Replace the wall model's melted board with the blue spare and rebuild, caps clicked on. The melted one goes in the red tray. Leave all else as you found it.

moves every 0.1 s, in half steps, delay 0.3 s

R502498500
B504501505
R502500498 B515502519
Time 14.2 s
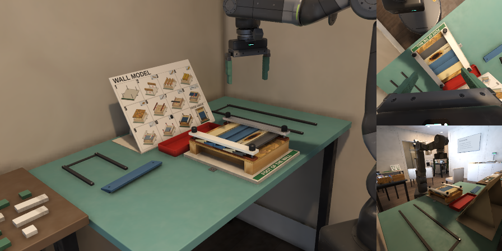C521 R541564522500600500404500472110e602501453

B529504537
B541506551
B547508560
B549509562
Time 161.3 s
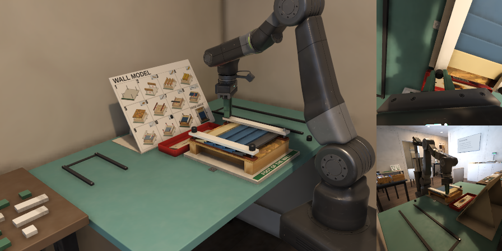C521 R528608567500600500465500406018e570507496

hold
hold
R502498498
hold
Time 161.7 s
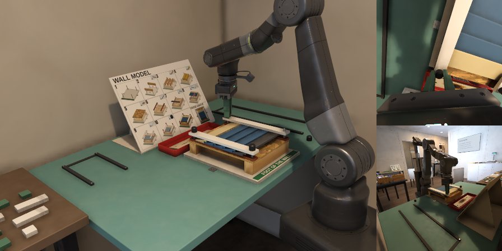C521 R528608567500600500465500406018e571507496

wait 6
R502498498500500500522
hold
hold
hold
R500496500
R500484498
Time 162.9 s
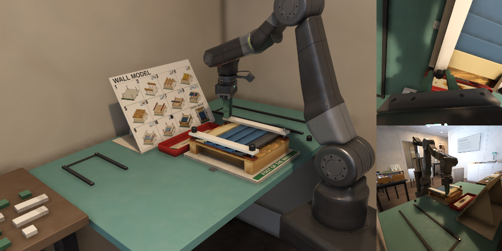C521 R528608567500600500465500406040e571507496

R506470498
R522460496
R545464491
R567486487
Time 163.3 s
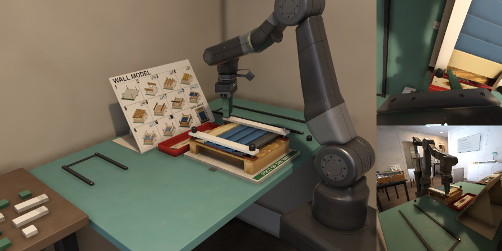C521 R528606567500600500465500406040e571507495

R583510486
R593522485
R599524483
R602526481
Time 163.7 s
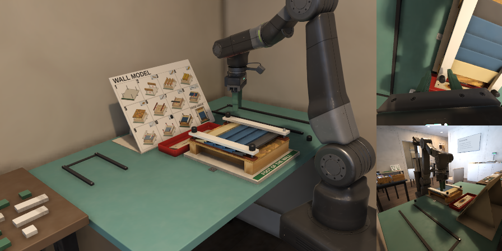C521 R539602565500600500465500406040e577504491

R602526481
R602526481
R603526483
R601526483
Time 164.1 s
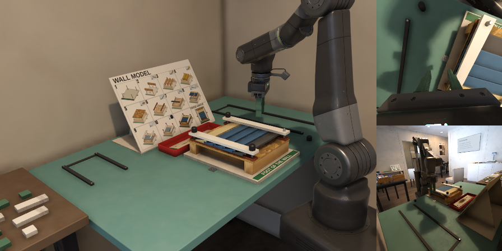C521 R558606562499600500465499406040e586502486

R601526483
R599526483
R593526485500498498500
R575528487
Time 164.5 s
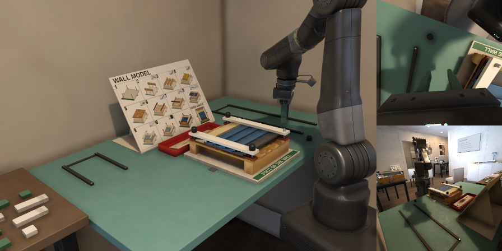C521 R583613557499600500465499406040e592500483

R553532492
R526528496
R510522497
hold
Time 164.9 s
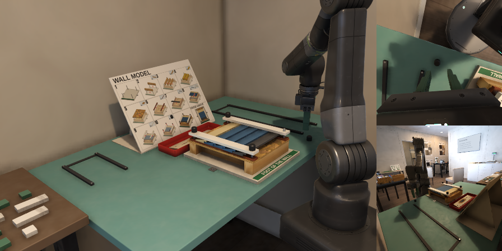C521 R601619554499600500466499406040e596500484

R500502500
hold
hold
hold
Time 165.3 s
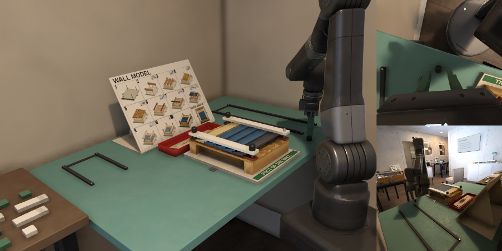C521 R603623554500600500466500406040e596501487

hold
hold
R498500500
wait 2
R500502500
R500508500
R500518500
R500526502
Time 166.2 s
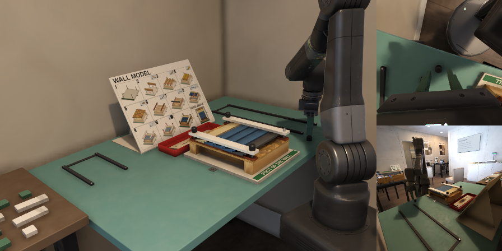C521 R603623554500600500466500406040e596501487

R500530502
R500524500
R500514498502502500460
hold
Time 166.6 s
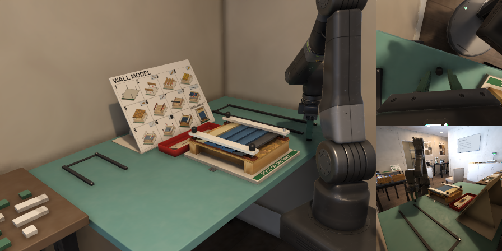C521 R603628555500600500466500406040e595502491

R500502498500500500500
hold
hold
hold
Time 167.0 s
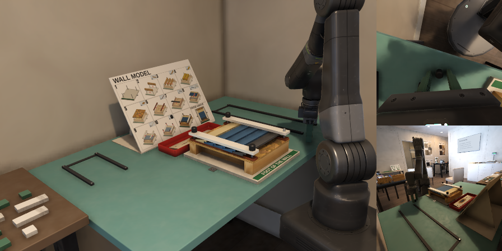C521 R603631554500600500465500406037e595503493

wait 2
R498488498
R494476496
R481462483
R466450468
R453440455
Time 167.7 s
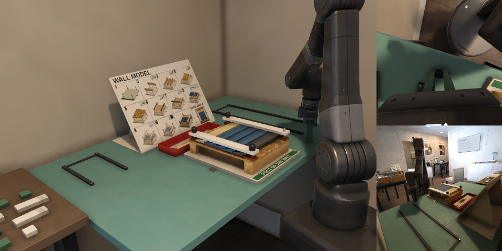C521 R603630554500600500466500406018e595502493

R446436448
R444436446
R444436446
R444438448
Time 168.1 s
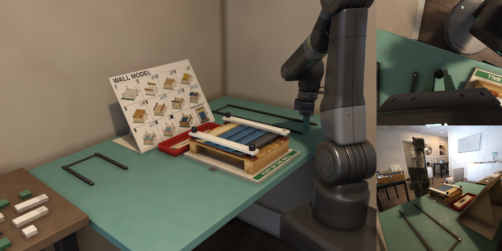C521 R598621550500600500466500406020e596500479

R445440450
R449454452
R455474459
R462504465
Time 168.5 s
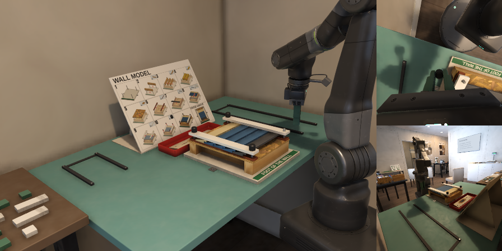C521 R584606537500600501466501406018e601499460

R472526474
R483530485
R492522495
R498512500
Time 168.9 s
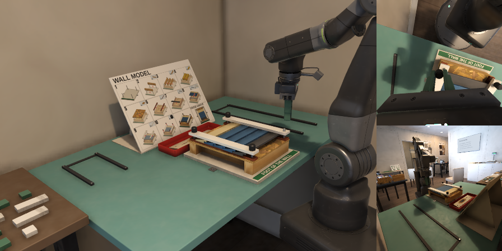C521 R575600528500600500466501406018e607500452

hold
hold
hold
hold
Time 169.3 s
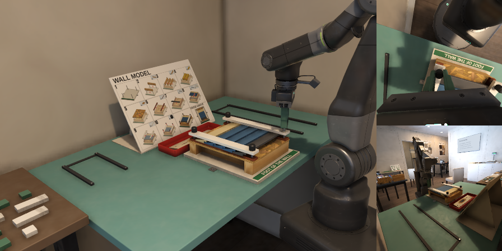C521 R572605526500600500466500406018e607499454

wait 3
R500502500
R500504500
R500508500
R500510500
R500512500
R500514500
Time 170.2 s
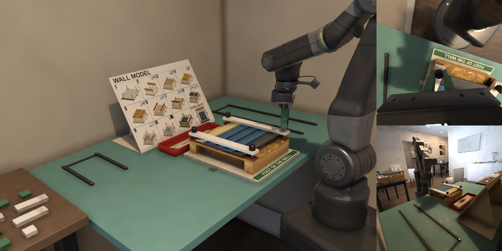C521 R572606526500600500466500406018e607499454

R500512500
R500510500
R500504500
R500496500
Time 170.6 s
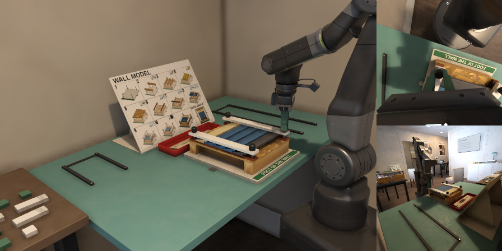C521 R572608526500600500466500406018e606499456

hold
R500494500
hold
hold
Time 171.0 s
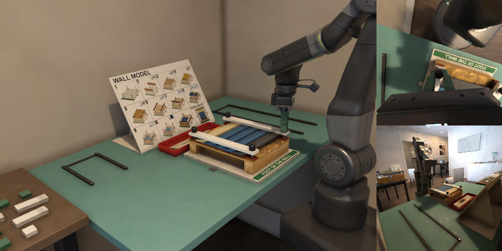C521 R572608526500600500466500406018e605499456

R500500500
hold
hold
hold
R500500500500500500522
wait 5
R500494500
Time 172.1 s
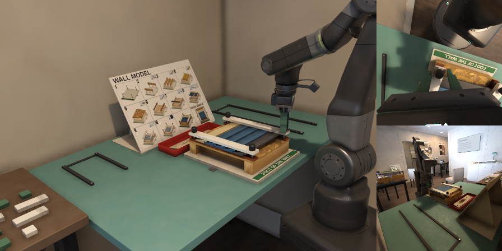C521 R572608526500600500466500406040e605499456

R500478500
R500456500
R496432500
R486414501
R468406504
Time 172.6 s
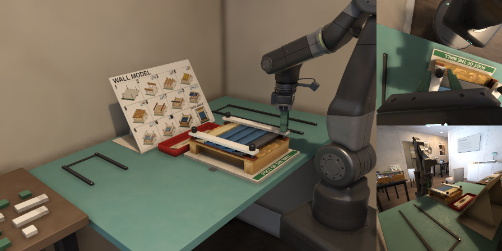C521 R572606526500600500466500406040e606499455

R452414505
R444438504
R446462504
R458480505
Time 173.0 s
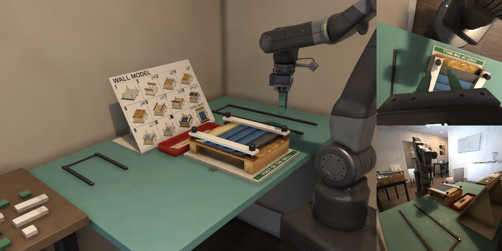C521 R569589526500600500466500406040e611500450

R474492502
hold
hold
R500500502
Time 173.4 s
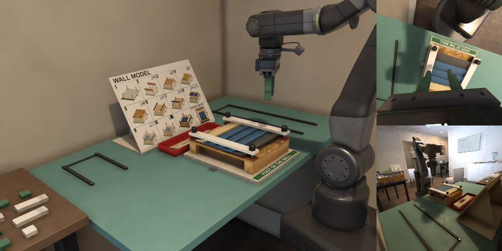C521 R558579527500600500466500406040e610500454

hold
hold
hold
hold
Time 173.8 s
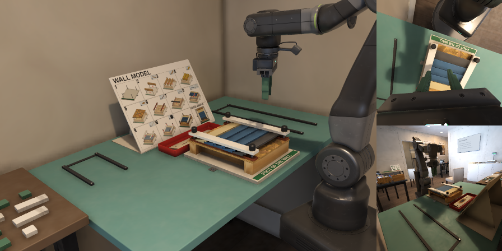C521 R557579527500600500466500406040e610500454

hold
hold
hold
hold
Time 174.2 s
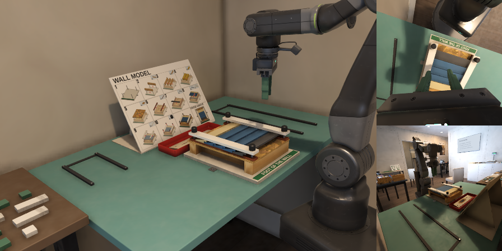C521 R557579527500600500466500406040e610500454

hold
hold
hold
hold
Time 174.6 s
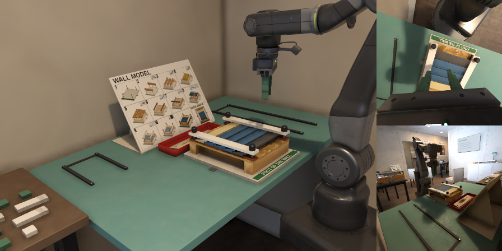C521 R557579527500600500466500406040e610500454

done
